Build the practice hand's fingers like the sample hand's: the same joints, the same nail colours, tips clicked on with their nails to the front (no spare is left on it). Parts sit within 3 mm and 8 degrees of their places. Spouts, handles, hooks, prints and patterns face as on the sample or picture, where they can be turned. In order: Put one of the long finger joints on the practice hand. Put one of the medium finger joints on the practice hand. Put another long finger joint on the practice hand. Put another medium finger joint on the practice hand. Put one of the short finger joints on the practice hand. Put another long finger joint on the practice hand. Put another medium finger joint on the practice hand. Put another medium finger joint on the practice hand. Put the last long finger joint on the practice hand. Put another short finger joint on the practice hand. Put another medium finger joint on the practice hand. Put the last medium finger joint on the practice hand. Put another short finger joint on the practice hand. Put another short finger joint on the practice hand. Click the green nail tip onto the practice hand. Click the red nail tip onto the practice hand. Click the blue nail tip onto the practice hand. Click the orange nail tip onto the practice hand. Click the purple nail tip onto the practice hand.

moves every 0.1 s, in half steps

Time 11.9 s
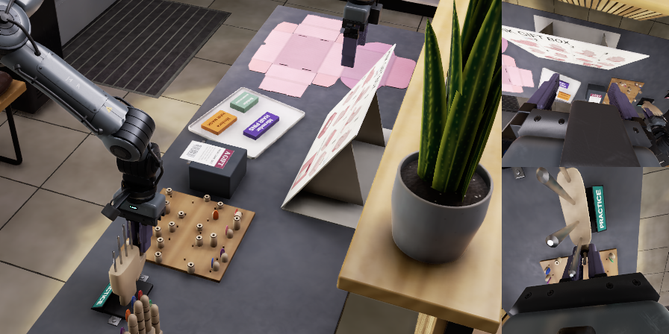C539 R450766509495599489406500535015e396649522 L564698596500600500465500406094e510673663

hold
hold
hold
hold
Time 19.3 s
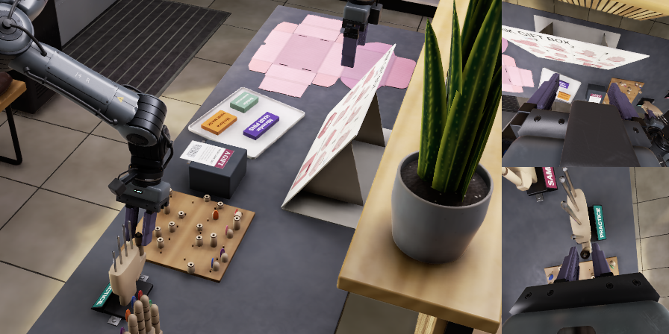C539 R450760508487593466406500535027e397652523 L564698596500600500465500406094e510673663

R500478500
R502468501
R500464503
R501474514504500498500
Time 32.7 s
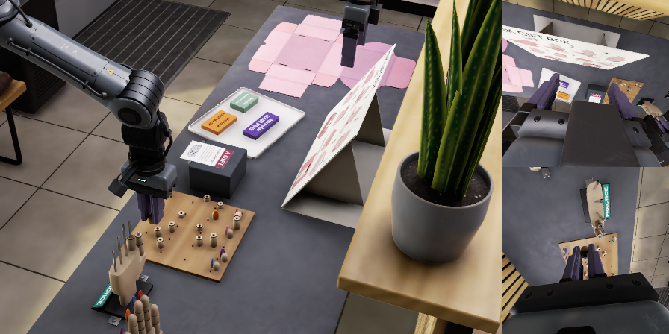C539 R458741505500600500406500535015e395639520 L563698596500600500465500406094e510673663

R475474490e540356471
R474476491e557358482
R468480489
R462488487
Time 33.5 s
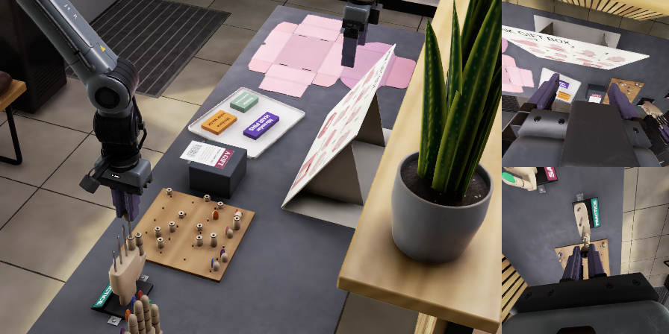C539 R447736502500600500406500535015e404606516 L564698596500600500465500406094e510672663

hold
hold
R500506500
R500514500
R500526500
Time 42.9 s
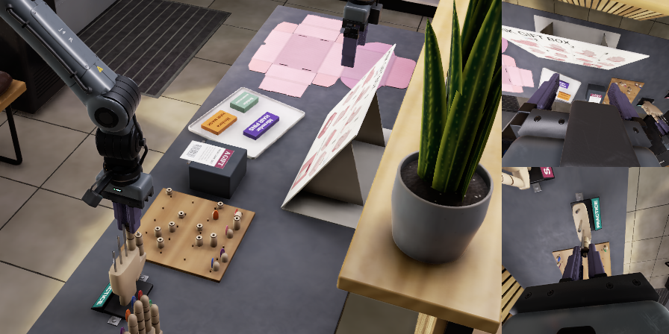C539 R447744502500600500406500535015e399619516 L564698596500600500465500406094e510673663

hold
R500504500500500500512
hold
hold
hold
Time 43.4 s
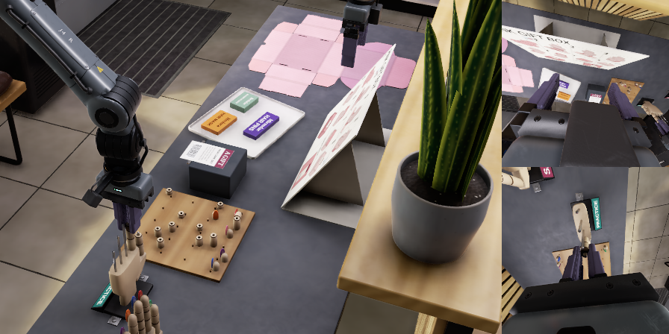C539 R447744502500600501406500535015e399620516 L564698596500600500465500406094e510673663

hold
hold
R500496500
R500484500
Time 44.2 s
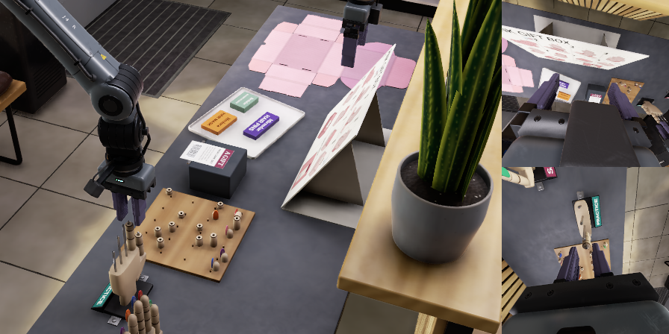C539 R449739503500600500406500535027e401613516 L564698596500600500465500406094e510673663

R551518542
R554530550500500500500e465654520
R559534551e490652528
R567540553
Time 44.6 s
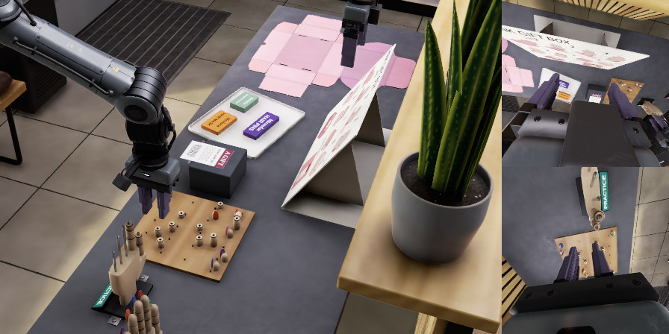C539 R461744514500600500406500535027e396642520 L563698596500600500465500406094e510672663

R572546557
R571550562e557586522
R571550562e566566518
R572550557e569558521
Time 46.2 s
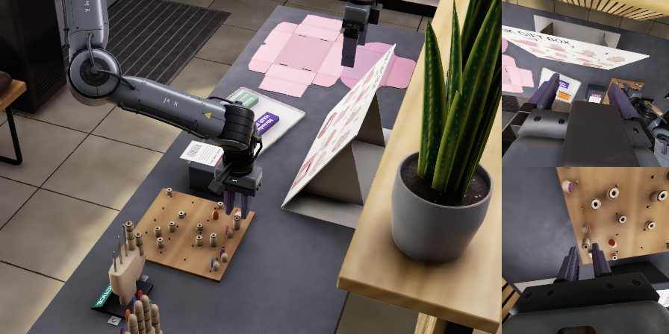C539 R500775547500600500406500535027e431681538 L564698596500600500465500406094e510673663

R498522499
R499530502
R500530503
R500520500
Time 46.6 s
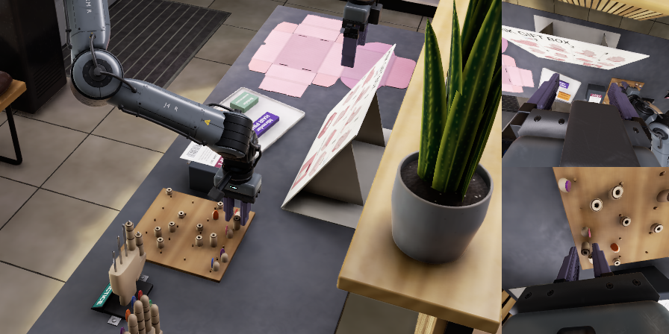C539 R500781547500600500406500535027e432682540 L564698596500600500465500406094e510673663

R501510498
hold
hold
R500500500500500500473
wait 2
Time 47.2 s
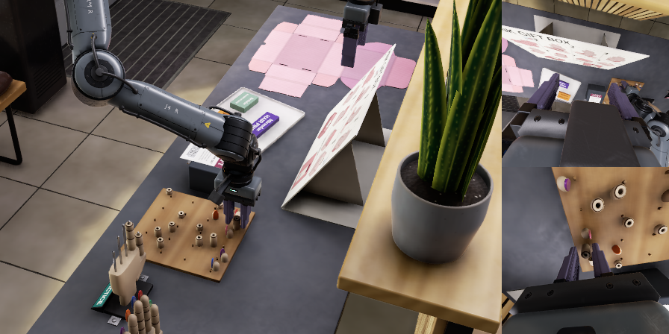C539 R500782546500600500406500535027e432683540 L564698596500600500465500406094e510673663

hold
hold
hold
R500498500
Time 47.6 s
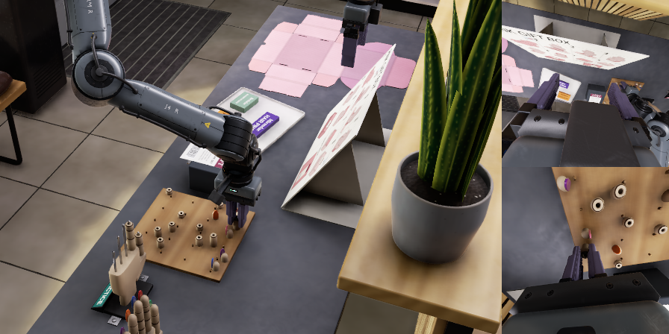C539 R500782546500600500406500535015e432683540 L564698596500600500465500406094e510673663

R500486500
R497470497
R489444491
R478424482
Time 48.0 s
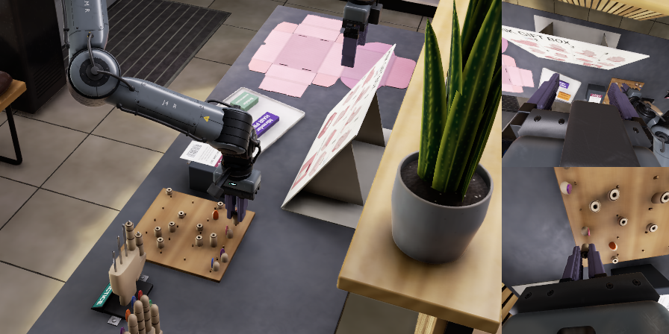C539 R499775546500600500406500535015e430680538 L564698596500600500465500406094e510673663

R467418468e466456456
R458422460e464432444
R450428454e460418441
R444436448e455414447
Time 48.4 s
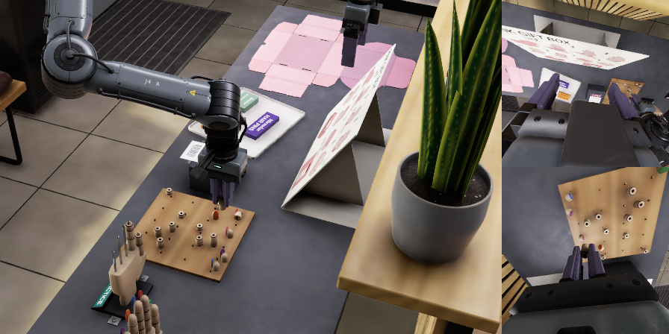C539 R491758537500600500406500535015e422667527 L564698596500600500465500406094e510672663

R438442446e448418457
R437446445
R438448443
R435452441
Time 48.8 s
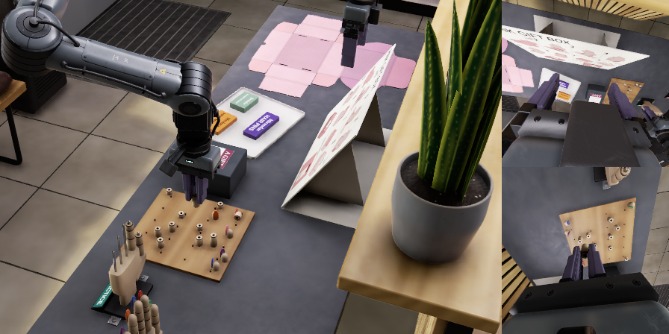C539 R477745525500600500406500535015e409649519 L564698596500600500465500406094e510673663

R433456439
R433458439
R433460439
R433464437
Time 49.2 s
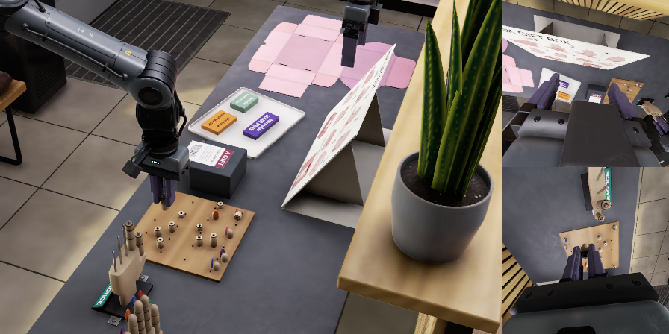C539 R462736512500600500406500535015e399629517 L564698596500600500465500406094e510673663

R432468438
R436474442
R449486452
R463496467
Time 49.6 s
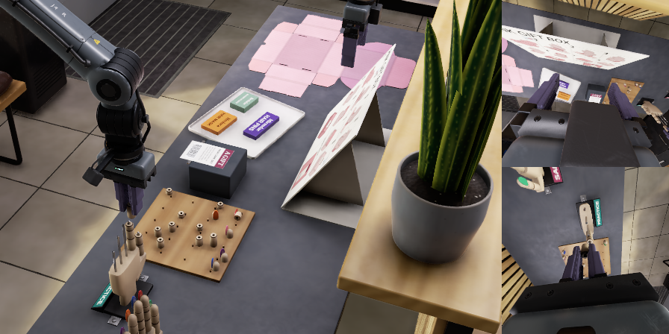C539 R449730500500600500406500535015e395613518 L563698596500600500465500406094e510673663

R478502482
R489504491
hold
hold
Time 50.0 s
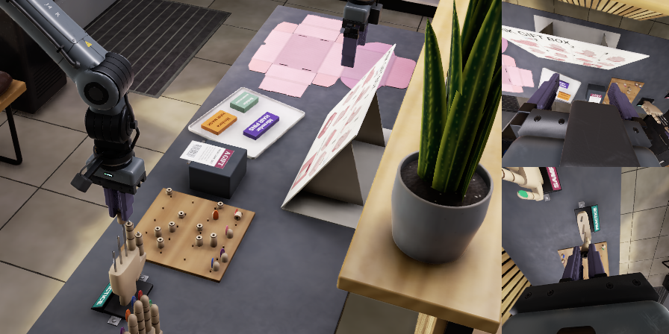C539 R445731497500600500406500535015e395611518 L564698596500600500465500406094e510673663

hold
R500506500
R500512500
R500520500
R500526500
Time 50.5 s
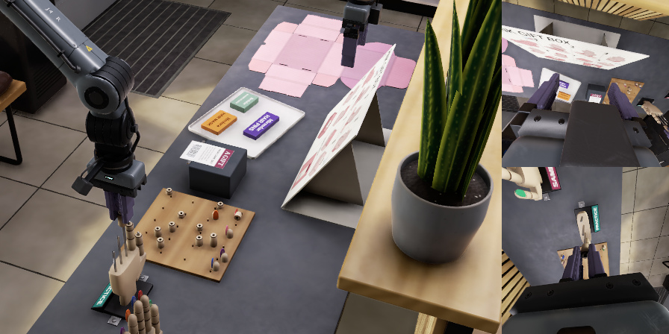C539 R445733497500600500406500535015e395613518 L564698596500600500465500406094e510673663

R500542500
R500556500
R500562500
R500562500
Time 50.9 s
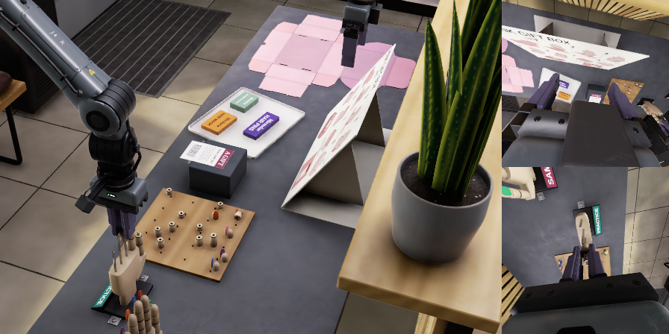C539 R445743497500600501406500535015e396623517 L564698596500600500465500406094e510673663

R500554500
R500542500
R500526500
R500512500
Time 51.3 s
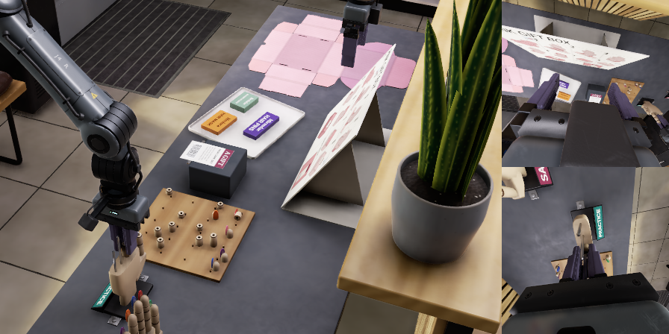C539 R445754497500600500406500535015e398631517 L564698596500600500465500406094e510673663

hold
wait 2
R499504502500500500512
hold
hold
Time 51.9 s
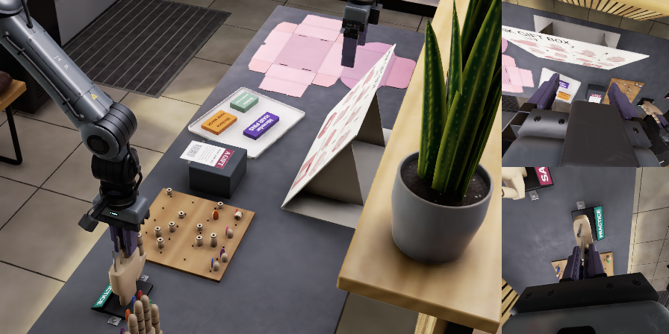C539 R445754497500600500406500535015e398631517 L564698596500600500465500406094e510673663

hold
R500502500
hold
R501490498
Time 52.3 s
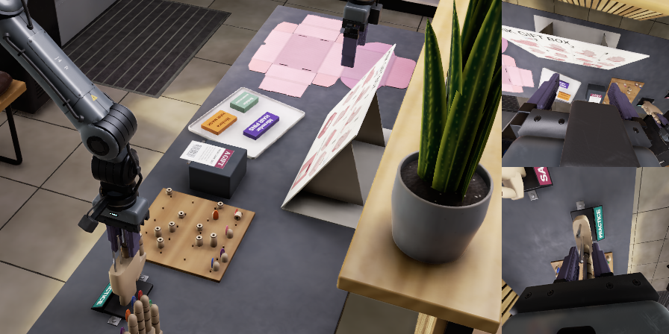C539 R445755497500600500406500535027e398632517 L564698596500600500465500406094e510673663

R500474500
R500452500
R500430500
R500428500
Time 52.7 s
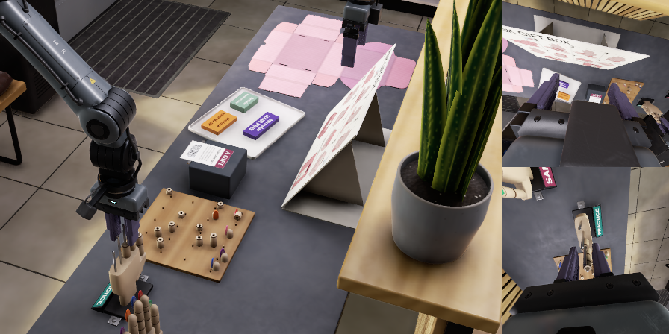C539 R445745497500600500406500535027e396623517 L564698596500600500465500406094e510673663

R500444503
R505468519
R511488546
R516512568
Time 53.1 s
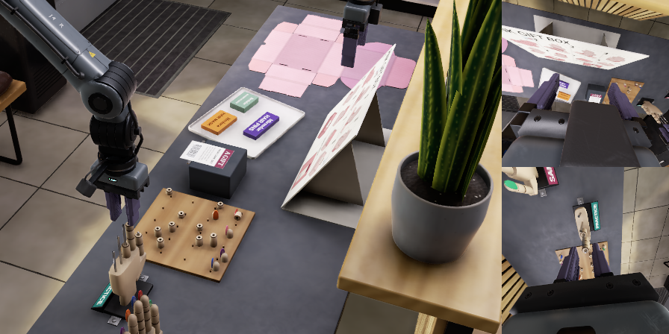C539 R446736502500600500406500535027e395615518 L564698596500600500465500406094e510673663

R517536579
R518556582
R519568578
R520574573
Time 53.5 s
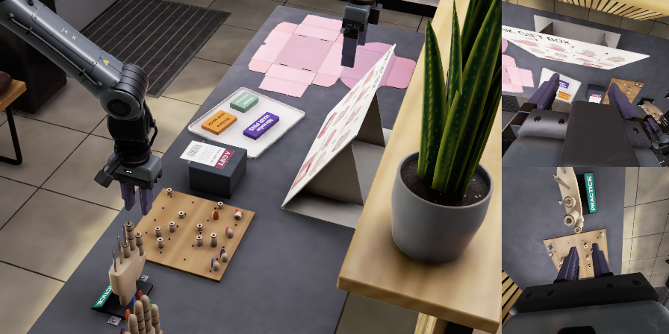C539 R450747519500600500406500535027e397626517 L564698596500600500465500406094e510673663

R517578571
R513580566
R514580561
R513572550
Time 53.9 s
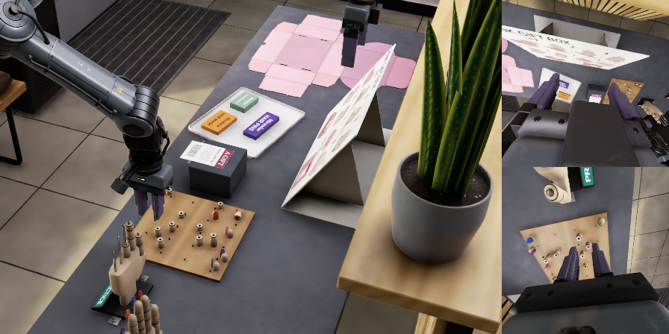C539 R454765534500600500406500535027e400646520 L564698596500600500465500406094e510673663

R508558538
R505538522
R504522511
R502510504
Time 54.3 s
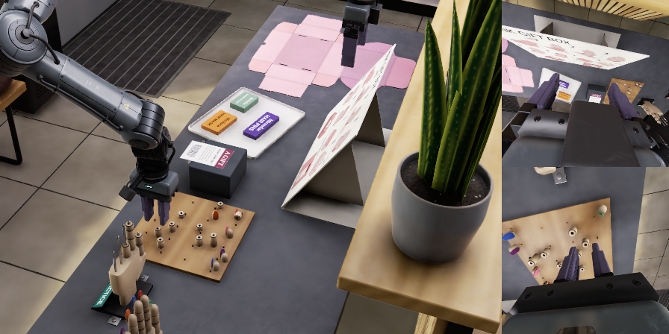C539 R455774539500600500406500535027e401655523 L564698596500600500465500406094e510673663

hold
hold
hold
R500514500
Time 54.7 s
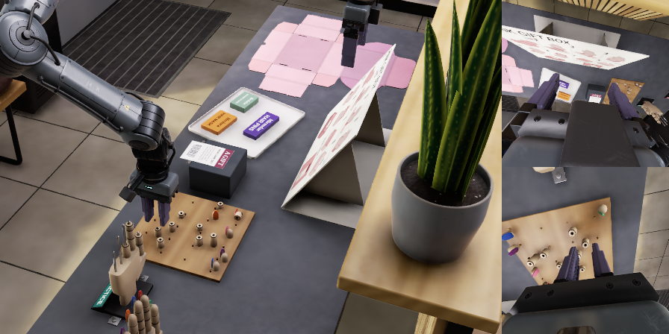C539 R455775540500600500406500535027e402655523 L564698596500600500465500406094e510673663

R500530500
R500540503
R499540502
R500528500
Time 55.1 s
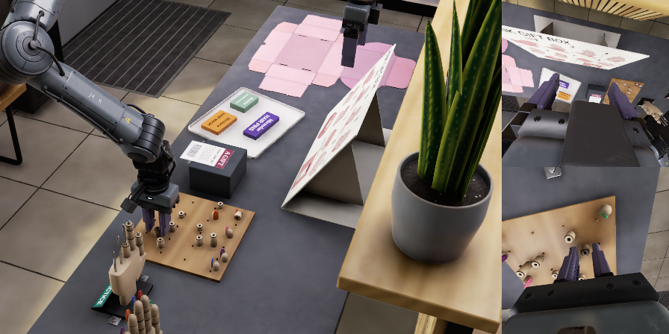C539 R455784540500600500406500535027e403661525 L564698596500600500465500406094e510673663

R501514498
hold
R500502500
R500500500500500500473
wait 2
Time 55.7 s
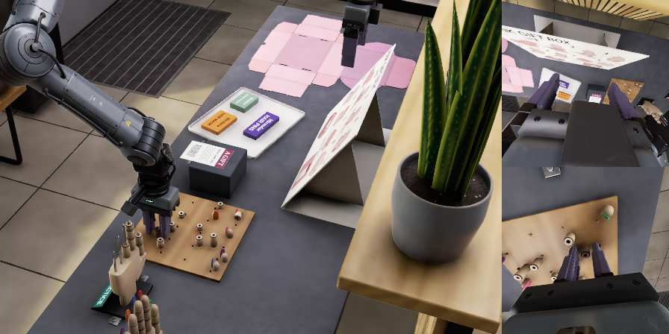C539 R455785540500600500406500535027e403662526 L564698596500600500465500406094e510673663

hold
hold
hold
R500498500
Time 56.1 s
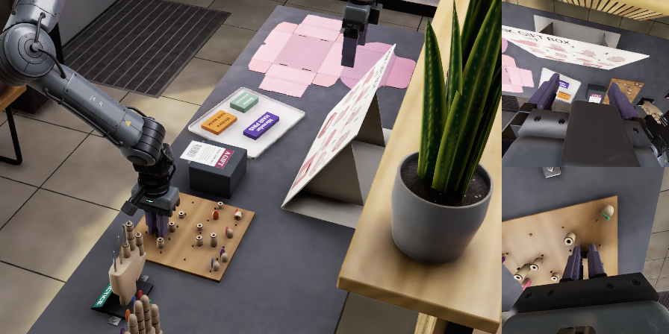C539 R455785540500600500406500535015e403662526 L564698596500600500465500406094e510673663

R498484499
R498464496
R494436479
R491416464
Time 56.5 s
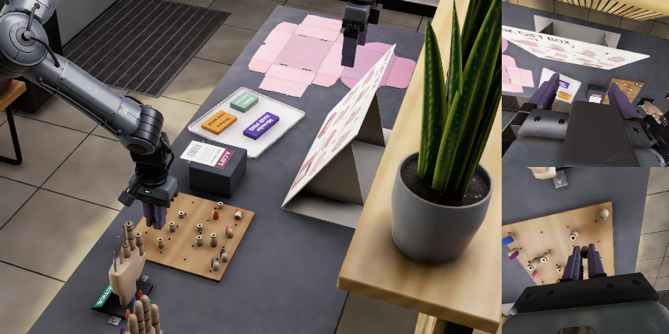C539 R455774537500600500406500535015e401656523 L564698596500600500465500406094e510673663

R488408451
R488408446
R486410442
R484414438
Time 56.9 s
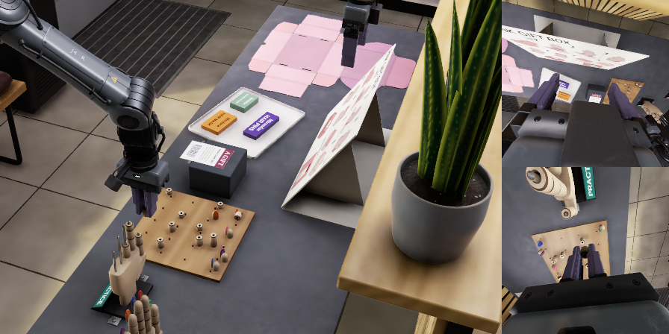C539 R452754524500600500406500535015e398636518 L564698596500600500465500406094e510673663

R484418432
R485420428
R483428423
R483440421
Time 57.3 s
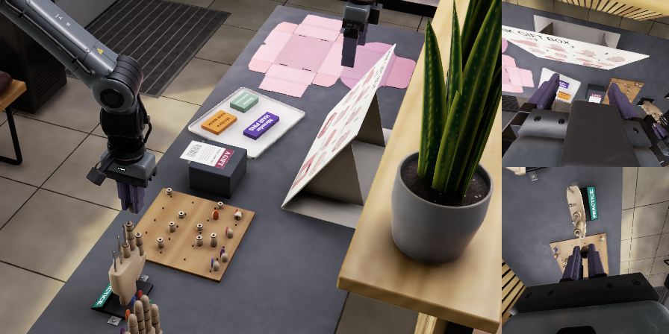C539 R448737508500600500406500535015e396617518 L564698596500600500465500406094e510673663

R483460429
R486482442
R491496464
R494502482
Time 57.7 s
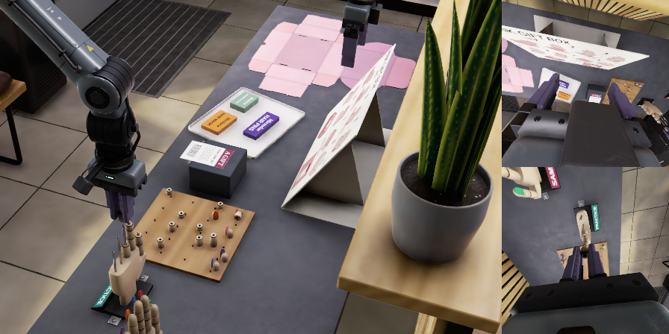C539 R445733497500600501406500535015e395612518 L564698596500600500465500406094e510673663

R498502493
hold
hold
hold
R500506500
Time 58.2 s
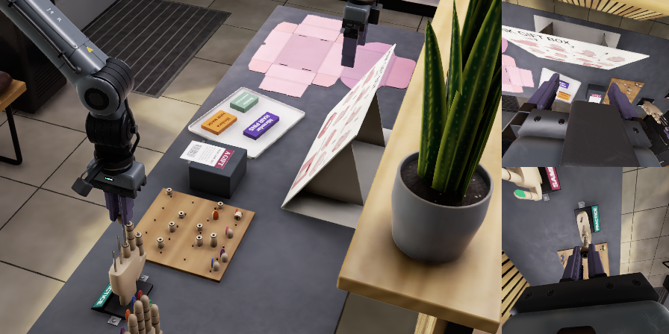C539 R445733497500600500406500535015e395612518 L564698596500600500465500406094e510673663

R500512500
R502518501
R502524501
R499538502
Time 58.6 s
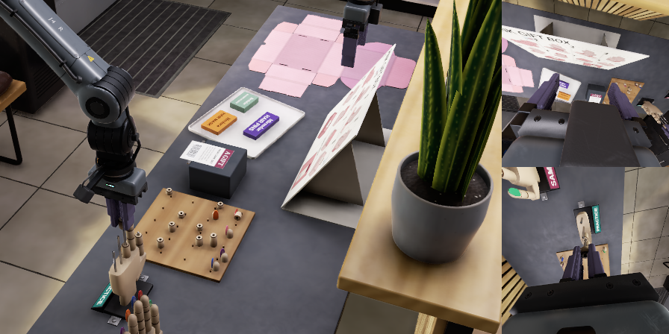C539 R445738497500600500406500535014e396616518 L564698596500600500465500406094e510673663

R500552500
R500550500
R500538500
R498524499
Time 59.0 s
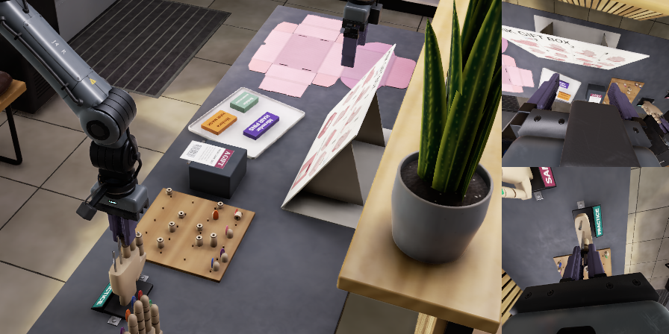C539 R445748497500600500406500535014e397625517 L564698596500600500465500406094e510673663

R500512500
R500504500
hold
hold
R500502500500500500513
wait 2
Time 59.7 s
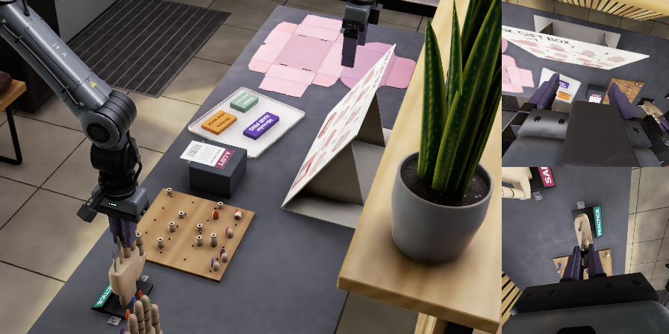C539 R445748497500600500406500535014e397626517 L564698596500600500465500406094e510673663

hold
hold
hold
R499490502
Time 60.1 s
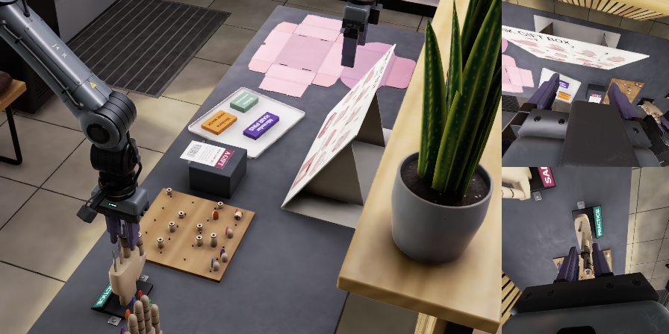C539 R445748497500600500406500535027e397627517 L564698596500600500465500406094e510673663

R499476502
R498458499
R501444498
R505448507
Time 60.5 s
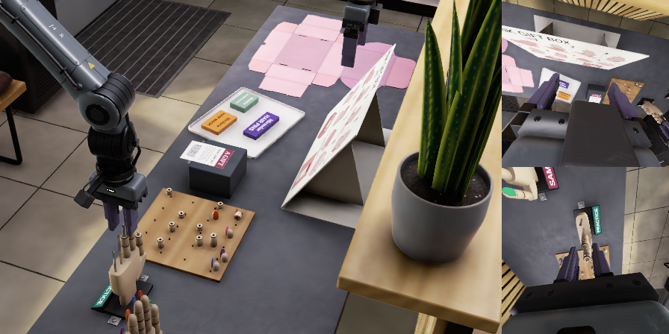C539 R445738497500600500406500535027e396618517 L564698596500600500465500406094e510673663

R508468525499500502500
R516494547497500500500
R524520564496500502500
R527544574495500503500
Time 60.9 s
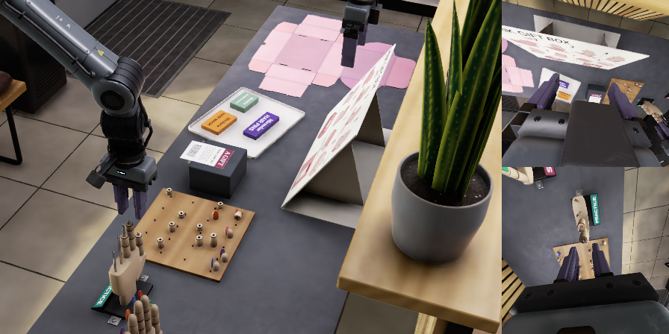C539 R449739508499600497406500535027e396618517 L563698596500600500465500406094e510673663

R527562574494500501500
R525574570494500501500
R523580563493500502500
R521584556493500502500
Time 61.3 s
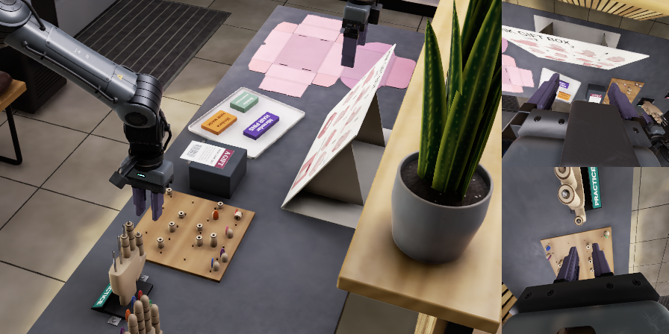C539 R454754521498600493406500535027e399637518 L564698596500600500465500406094e510673663

R519588549495500503500
R512582539495500503500
R510564526
R505544512497500500500
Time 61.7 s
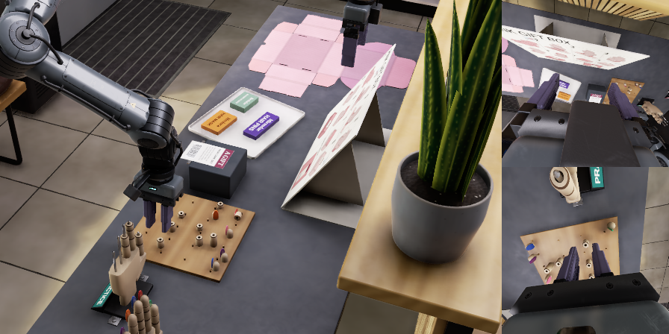C539 R457772531496599490406500535027e402656523 L564698596500600500465500406094e510673663

R502524504
R500510500
hold
R500500500
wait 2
